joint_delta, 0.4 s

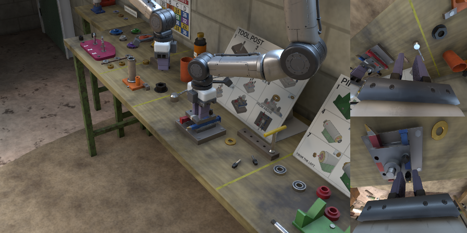R joints 11 17 -113 96 3 -76 -69, -14 -30 102, 0 0 -100, 1 -100 0, 20. L joints -22 51 -70 122 -6 -67 37, 0 220 179, 0 -1 -100, 68 73 -1, 24. Torso joints 710. Base. Camera -717 -904 818, 47 69 -55, 82 -57 -1

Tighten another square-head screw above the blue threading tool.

R499500502500500500502496 B500500500
